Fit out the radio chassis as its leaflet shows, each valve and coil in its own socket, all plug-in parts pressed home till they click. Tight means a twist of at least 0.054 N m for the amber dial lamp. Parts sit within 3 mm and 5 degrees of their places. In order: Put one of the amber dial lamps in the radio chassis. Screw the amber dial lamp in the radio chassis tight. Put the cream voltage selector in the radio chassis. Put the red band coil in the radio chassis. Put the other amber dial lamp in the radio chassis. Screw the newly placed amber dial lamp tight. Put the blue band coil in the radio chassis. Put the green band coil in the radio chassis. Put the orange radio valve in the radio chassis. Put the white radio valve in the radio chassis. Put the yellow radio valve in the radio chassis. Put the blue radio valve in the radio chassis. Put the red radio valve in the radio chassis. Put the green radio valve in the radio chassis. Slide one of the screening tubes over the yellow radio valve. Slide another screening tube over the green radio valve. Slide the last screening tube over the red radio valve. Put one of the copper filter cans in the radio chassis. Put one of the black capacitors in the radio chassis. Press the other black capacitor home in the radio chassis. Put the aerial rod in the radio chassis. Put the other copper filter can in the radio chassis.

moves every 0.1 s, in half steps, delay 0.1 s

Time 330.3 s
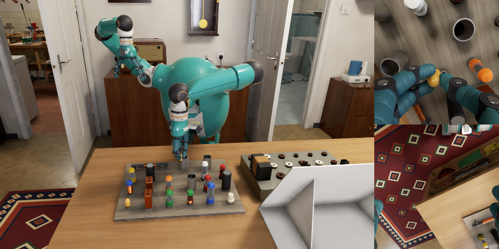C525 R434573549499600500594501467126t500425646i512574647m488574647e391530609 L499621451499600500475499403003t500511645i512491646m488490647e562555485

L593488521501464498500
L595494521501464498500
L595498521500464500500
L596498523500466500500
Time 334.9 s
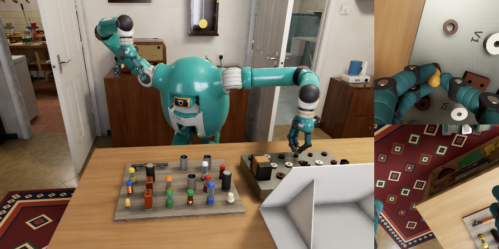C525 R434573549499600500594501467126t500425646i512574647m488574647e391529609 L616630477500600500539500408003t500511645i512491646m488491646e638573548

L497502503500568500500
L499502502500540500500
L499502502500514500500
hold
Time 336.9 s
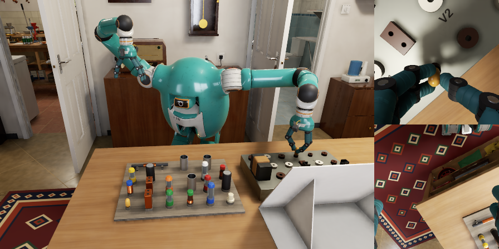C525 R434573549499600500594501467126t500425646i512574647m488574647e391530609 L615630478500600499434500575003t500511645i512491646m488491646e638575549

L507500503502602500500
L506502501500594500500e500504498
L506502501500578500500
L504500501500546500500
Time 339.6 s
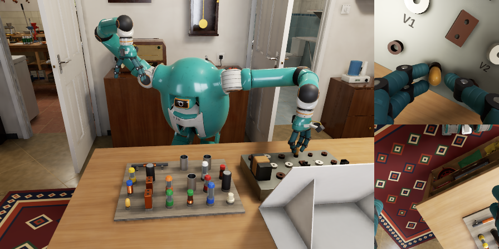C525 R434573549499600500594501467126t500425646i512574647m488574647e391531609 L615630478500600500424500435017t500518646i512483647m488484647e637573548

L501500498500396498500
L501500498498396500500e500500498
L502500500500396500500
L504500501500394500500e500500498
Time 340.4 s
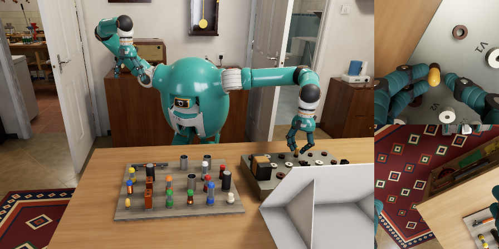C525 R434573549499600500594501467126t500425646i512574647m488574647e391530609 L616630477500600500566500425017t500518646i512483647m488484647e637573548

L501500504500396500500
L501500504500396500500e500500502
L501500504500396500500
L500500502500394500500e500500502
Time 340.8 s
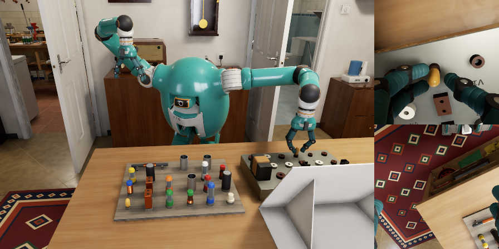C525 R434573549499600500594501467126t500425646i512574647m488574647e391530609 L617630478500600500600500495017t500518646i512483647m488484647e637572549

L499500502500396500500
L499500502500406500500e500500502
L499500502500424500500
L500500502500456500500
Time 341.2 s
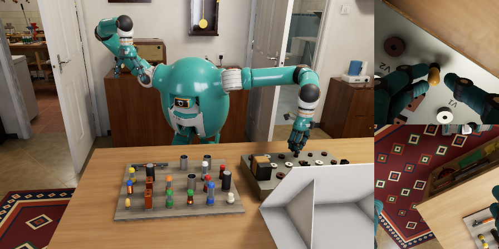C525 R434573549499600500594501467126t500425646i512574647m488574647e391530609 L617630478500600500575500566017t500518646i512483647m488484647e637572549

L500500500500484500500
hold
hold
L500502500t500496500i500504500m500505500
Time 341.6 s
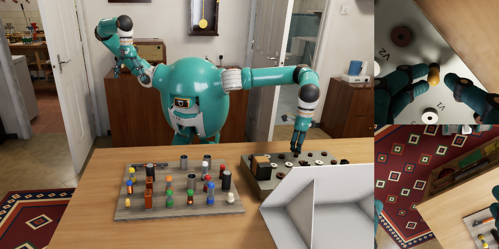C525 R434573549499600500594501467126t500425646i512574647m488574647e391530609 L617630479500600500560500580017t500518646i512483647m488484647e637571549

Lt500495500i500505500m500506500
L498502500t500495500i500505500m500506500
Lt500495500i500505500m500506500
L500502500t500495500i500506500m500501500
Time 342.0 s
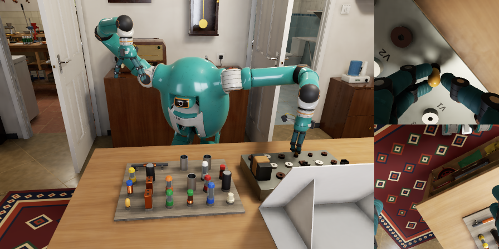C525 R434573549499600500594501467126t500425646i512574647m488574647e391530609 L616630479500600500561500580009t500513646i512487647m488488647e637571549

L500502500500506500500t500499500i500506500
L502502500500534500500t500497499i500502499m500505498
L502502500500564500500t500492496i500505497m500509496e500504500
L502502500500586500500t500487494i500509495m500512495
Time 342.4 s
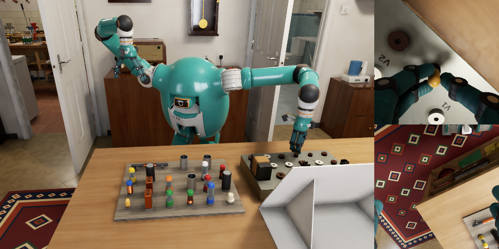C525 R434573549499600500594501467126t500425646i512574647m488574647e391530609 L616630478500600500574500568006t500512646i512489647m488489647e637571549

L501502498500598500500t500489495i500508496m500510496e501508498
L501500498500604500500t500488494i500509496m500511496
L499500496500604500500e499502496
L499500496502604500500
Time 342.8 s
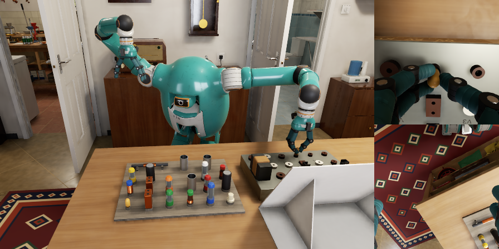C525 R434573549499600500594501467126t500425646i512574647m488574647e391529609 L617631478500600500600500500003t500510645i512490646m488490647e638572549

L499498496500604500500e499502496
L498500499500604500500
L498500499500604500500e499502494
L498498499500606500500
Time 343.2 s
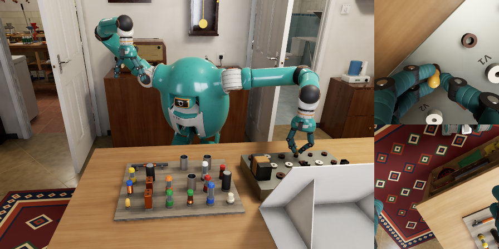C525 R434573549499600500594501467126t500425646i512574647m488574647e391530609 L616631477500600500570500429003t500511645i512491646m488490647e637572548

L496498499500606500500e499504496
L496500499500604500500
L496498501500604500500e502508500
L496498501500604500500
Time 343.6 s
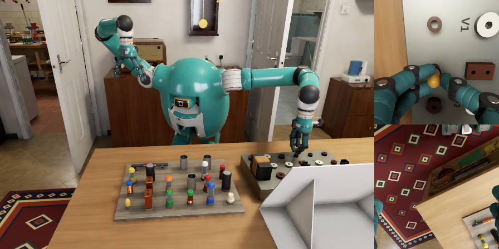C525 R434573549499600500594501467126t500425646i512574647m488574647e391530609 L616631477500600500498500400003t500511645i512491646m488490647e637573548

L496500501500604502500
L497498503500606500500e500506502
L497498503500604500500
L497498503500604500500e500506502
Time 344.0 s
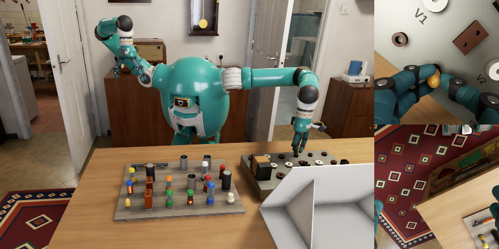C525 R434573549499600500594501467126t500425646i512574647m488574647e391530609 L615631477500600500427500431003t500511645i512491646m488491647e637573548

L499498504500604500500
L499498504500604502500e500504502
L499498504500604502500
L501498504500606500500e500504502
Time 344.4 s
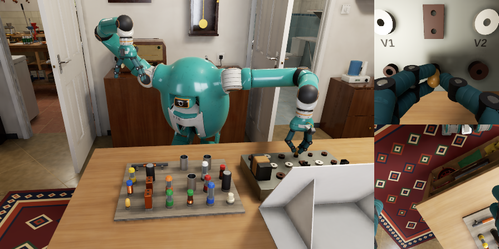C525 R434573549499600500594501467126t500425646i512574647m488574647e391530609 L615631478500600500400500503003t500511645i512491646m488490647e638574548

L501498504500606500500
L501498504500604500500e500506502
L503498503500604500500
L503498503500604502500e500504500
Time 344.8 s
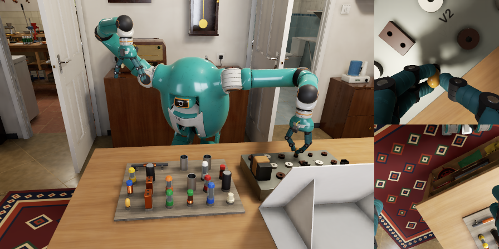C525 R434573549499600500594501467126t500425646i512574647m488574647e391530609 L615631478500600500433500574003t500511645i512491646m488490647e638575549

L503498503500602500500
L504496501500594500500e500504498
L502496501502578500500
L502496501500546500500
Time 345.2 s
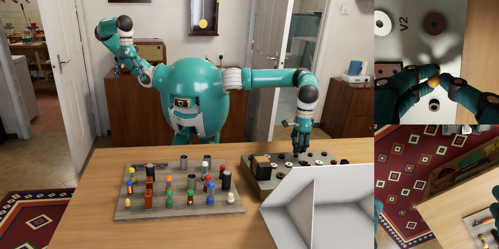C525 R434573549499600500594501467126t500425646i512574647m488574647e391530609 L616631479500600500500500600003t500511645i512491646m488490647e638575549

hold
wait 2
Lt500494498i500504499m500506498
Lt500501500i500501500m500501500
L502494500t500502500i500499500m500499500
